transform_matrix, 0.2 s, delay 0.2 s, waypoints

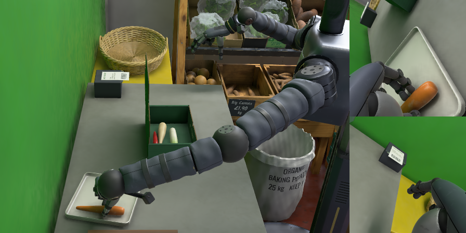R 490 -302 182, 20 4 -98, 96 20 21, 96, tips 15 -12 123, 23 106 124, 6 107 126, -10 40 66, -21 39 60. L 582 533 21, 30 2 -96, -22 98 -4, 24, tips 15 -28 124, 24 -70 126, 6 -64 125, -10 -40 66, -21 -39 60. Base. Camera 149 1449 954, 22 -82 -52, -96 -29 5
right matrix: -0.204 0.957 0.205 0.490 0.979 0.199 0.042 -0.302 -0.001 0.209 -0.978 0.182; gripper: 0.096; thumb: 0.015 -0.012 0.123; index: 0.023 0.106 0.124; middle: 0.006 0.107 0.126; ring: -0.010 0.040 0.066; little: -0.021 0.039 0.060
left matrix: -0.930 -0.217 0.296 0.582 -0.220 0.975 0.024 0.533 -0.293 -0.043 -0.955 0.021; gripper: 0.024; thumb: 0.015 -0.028 0.124; index: 0.024 -0.070 0.126; middle: 0.006 -0.064 0.125; ring: -0.010 -0.040 0.066; little: -0.021 -0.039 0.060
base: 0.000 0.000 0.000

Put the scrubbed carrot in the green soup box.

right matrix: -0.204 0.958 0.203 0.490 0.979 0.199 0.046 -0.301 0.004 0.208 -0.978 0.181; thumb: 0.016 -0.012 0.123; index: 0.024 0.106 0.124; middle: 0.006 0.106 0.125
left matrix: -0.931 -0.217 0.293 0.581 -0.218 0.976 0.030 0.535 -0.292 -0.036 -0.956 0.018; gripper: 0.018; index: 0.024 -0.061 0.126; middle: 0.006 -0.062 0.125; ring: -0.010 -0.040 0.065; little: -0.021 -0.039 0.059
